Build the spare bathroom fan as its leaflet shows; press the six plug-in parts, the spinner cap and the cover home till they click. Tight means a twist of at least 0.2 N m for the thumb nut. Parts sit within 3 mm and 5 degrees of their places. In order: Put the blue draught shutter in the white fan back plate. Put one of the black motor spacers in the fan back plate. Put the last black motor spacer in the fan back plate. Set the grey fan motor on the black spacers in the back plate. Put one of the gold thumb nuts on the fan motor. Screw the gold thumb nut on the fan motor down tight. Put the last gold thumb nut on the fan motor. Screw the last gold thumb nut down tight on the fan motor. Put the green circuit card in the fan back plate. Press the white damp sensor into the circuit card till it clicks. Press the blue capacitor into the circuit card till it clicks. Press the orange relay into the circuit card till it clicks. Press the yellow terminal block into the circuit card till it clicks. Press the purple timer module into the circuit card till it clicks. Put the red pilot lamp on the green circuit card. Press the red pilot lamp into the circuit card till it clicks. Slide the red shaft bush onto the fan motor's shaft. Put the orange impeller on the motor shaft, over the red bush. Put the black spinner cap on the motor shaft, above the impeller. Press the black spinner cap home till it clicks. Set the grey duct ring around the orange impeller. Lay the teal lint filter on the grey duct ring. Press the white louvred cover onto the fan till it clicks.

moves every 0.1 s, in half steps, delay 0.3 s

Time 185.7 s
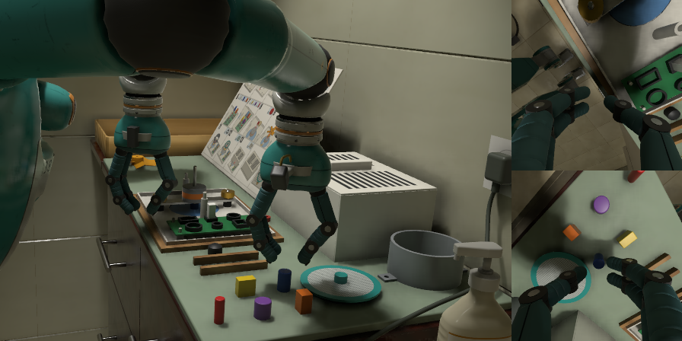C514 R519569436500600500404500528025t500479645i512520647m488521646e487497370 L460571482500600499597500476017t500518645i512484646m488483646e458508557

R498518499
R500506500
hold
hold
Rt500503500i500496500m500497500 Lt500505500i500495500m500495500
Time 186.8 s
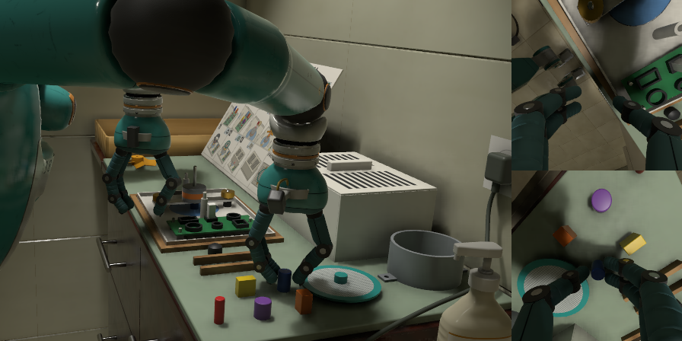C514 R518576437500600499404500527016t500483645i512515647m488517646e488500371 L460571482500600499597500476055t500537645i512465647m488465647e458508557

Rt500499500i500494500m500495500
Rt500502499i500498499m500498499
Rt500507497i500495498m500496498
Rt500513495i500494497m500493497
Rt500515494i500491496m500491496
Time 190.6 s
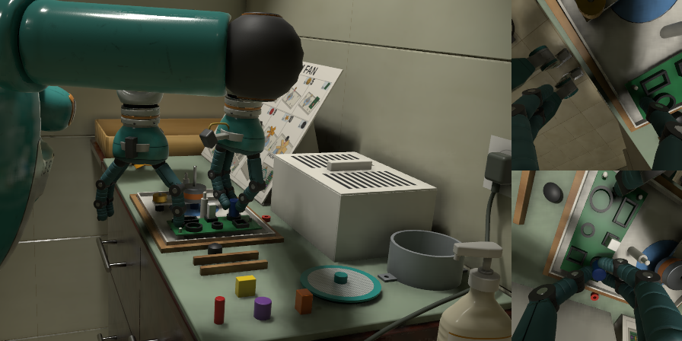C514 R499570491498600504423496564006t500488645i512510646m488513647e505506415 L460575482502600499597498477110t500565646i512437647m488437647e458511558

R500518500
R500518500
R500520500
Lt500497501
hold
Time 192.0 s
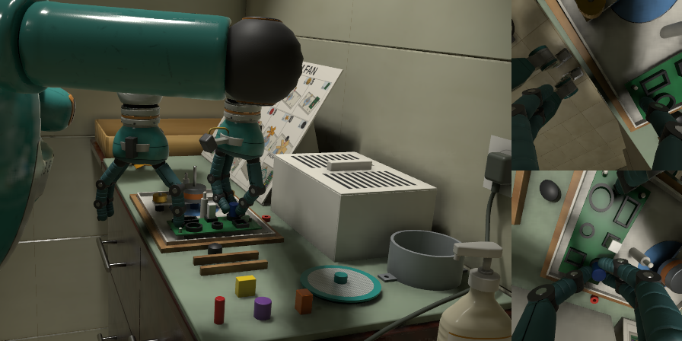C514 R499572491498600504423496564010t500485645i512510646m488514647e505507415 L460575482502600499597498477110t500564646i512437647m488437647e458511558

R502474501m500503500e499478497
R503450495500496500500t500498500
R512442468500484500500 Lt500497500
R523452437500472500500
R533476411498462499500
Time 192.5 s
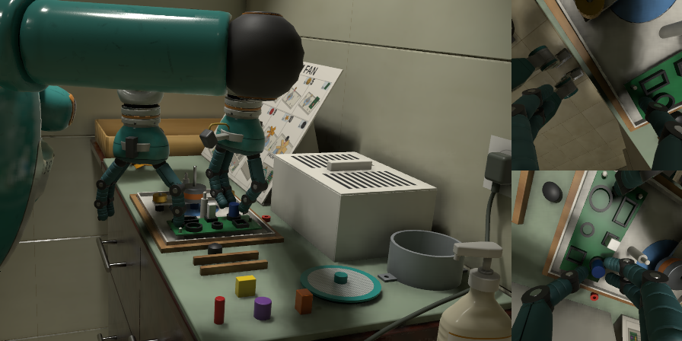C514 R499567491498600504423496563021t500480645i512518647m488519647e505504414 L460575482502600499597498476110t500564646i512437647m488437647e458510557

R536504401498456499500
R537516396498454499500
R538518397498454499500e468490412
R539518396499452497500
R538518395499452497500
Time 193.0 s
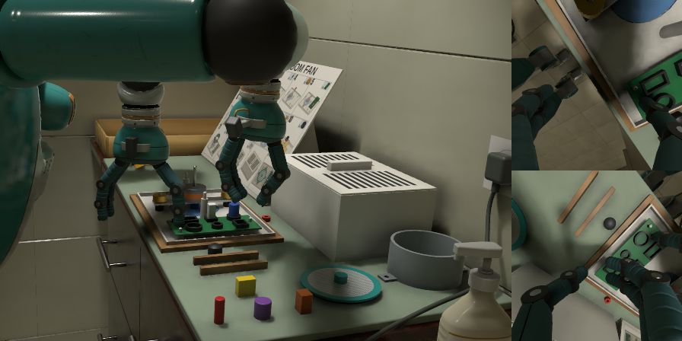C514 R508562466498600502404497529022t500480645i512519647m488519647e500500393 L460575482502600499597498476110t500564645i512437647m488437647e458510558

R537516396498452496500
R537516399498454496500 Lt500497501
R537516399499454497500
R535516403499456497500
R529512422498464499500
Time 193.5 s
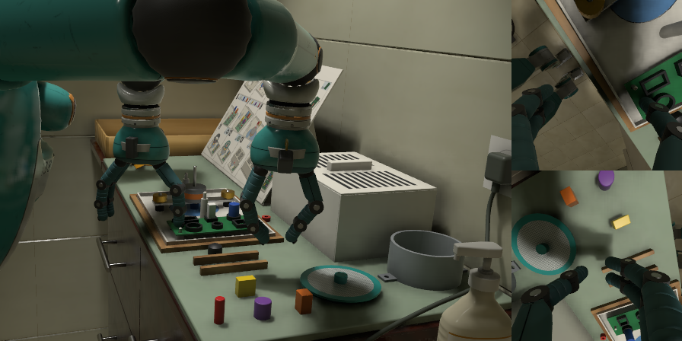C514 R518567438499600500401499487022t500480645i512519647m488519647e489498372 L460575482502600499597498476110t500564645i512437647m488437647e458511558

R519508446498476499500
R511506474498488499500
hold
R500500500500498500500
R500500500
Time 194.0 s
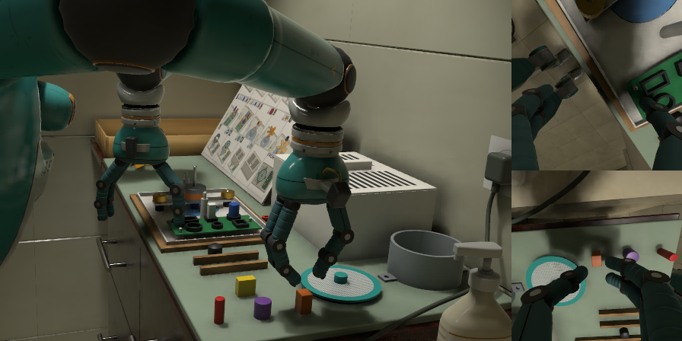C514 R523569423500600500407500464022t500480645i512519647m488519647e481495363 L460575482502600499597498476110t500564645i512437647m488437647e458511558

hold
hold
hold
R500516500500502500500t500497500i500503500m500503500 Lt500497502
R500530500
R500534500e508508507
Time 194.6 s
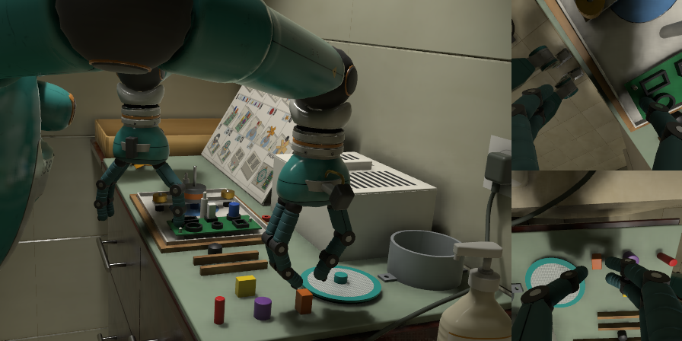C514 R523569423500600500407500463022t500480645i512519647m488519647e481495363 L460575482502600499597498476110t500564645i512437647m488437647e458511558

R500530500e506504506 Le502496497
R500518500
Lt500497500
Lt500497500
hold
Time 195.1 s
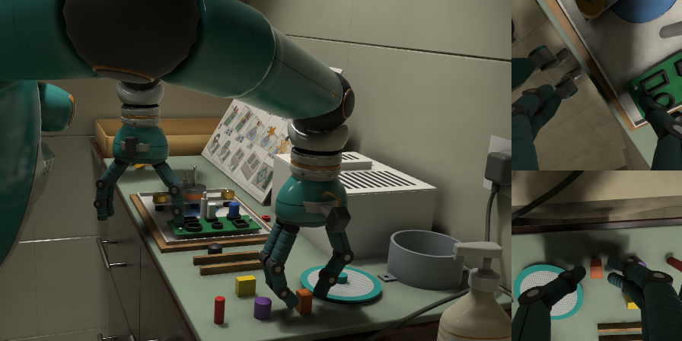C514 R523576423500600500407500464027t500477645i512522647m488522647e482497364 L460575482502600499597498476110t500564646i512437647m488437647e458509557

Rt500504500i500495500m500496500 Lt500497500
Rt500505500m500495500
Ri500495500m500495500
Rt500505500i500494500m500495500
Rt500505500i500495500m500495500
Rt500505500i500494500m500495500
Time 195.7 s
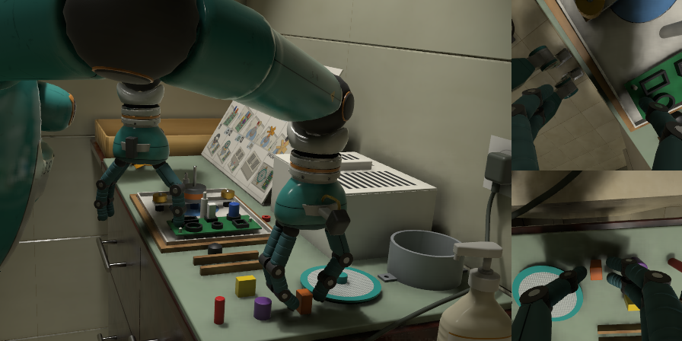C514 R523576423500600500407500464019t500481645i512517647m488518647e482497364 L460575482502600499597498476110t500564645i512437647m488437647e458509557

Rt500505500i500494500m500495500
Rt500503499i500497499m500498499
Rt500509496i500493497m500494497
Rt500515493i500489495m500489495
R502496501t500516492i500488494m500488495
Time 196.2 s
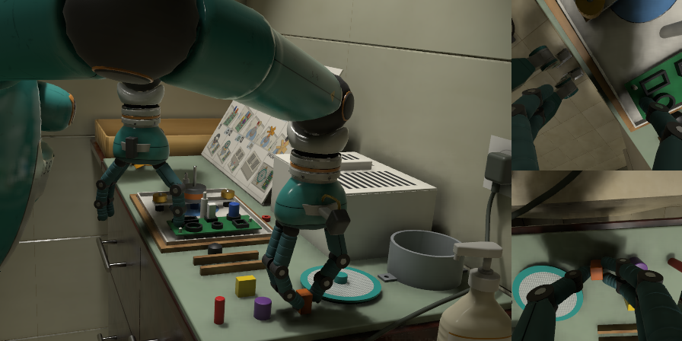C514 R523576423500600500407500464012t500485646i512513648m488514647e482497364 L460575482502600499597498476110t500564645i512437647m488437647e458509557

R501478503t500516492i500487494m500487495
R497460510t500516493
R486458536
R477466568
R471480587
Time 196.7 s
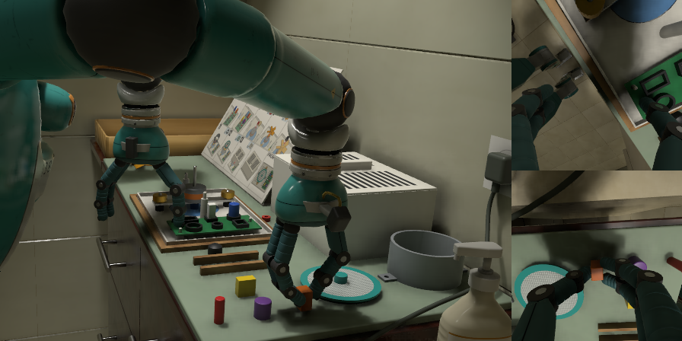C514 R523572424500600500407500464009t500487645i512512647m488513646e482496364 L460575482502600499597498476110t500564645i512437647m488437647e458509557

R469492593
R467498594e546514561
R466500596 Lt500497501
R467498594
R467500594
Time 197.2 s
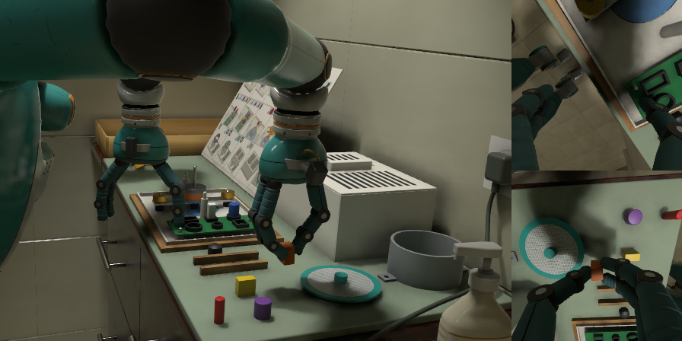C514 R516567443500600499407500464009t500487645i512512647m488513646e491499375 L460575482502600499597498476110t500564645i512437647m488437647e458509557

R467500594
R467498594
R468498592e526506587
R470500584
R480510558
